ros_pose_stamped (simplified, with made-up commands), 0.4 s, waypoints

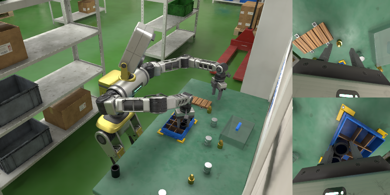R 383 100 53, 0 0 -100, -77 -64 0, 49. L 489 399 142, 0 0 -100, 76 -65 0, 55. Base. Camera 758 -1018 1059, -41 71 -57, 86 51 1
right_pose: {position: {x: 0.3830, y: 0.1002, z: 0.0534}, orientation: {x: -0.905, y: 0.425, z: 0.002, w: 0.001}}
right_gripper: {position: 0.0494}
left_pose: {position: {x: 0.4889, y: 0.3994, z: 0.1419}, orientation: {x: 0.908, y: 0.418, z: 0.002, w: 0.001}}
left_gripper: {position: 0.0550}
base: {forward: 0.0000, left: 0.0000, turn_left: 0.000}

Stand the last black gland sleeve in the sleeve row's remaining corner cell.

right_pose: {position: {x: 0.3819, y: 0.1000, z: 0.0613}, orientation: {x: -0.905, y: 0.425, z: 0.002, w: 0.002}}
right_gripper: {position: 0.0606}
left_pose: {position: {x: 0.4888, y: 0.3995, z: 0.1420}, orientation: {x: 0.908, y: 0.418, z: 0.002, w: 0.001}}
base: {forward: -0.0001, left: 0.0000, turn_left: 0.000}
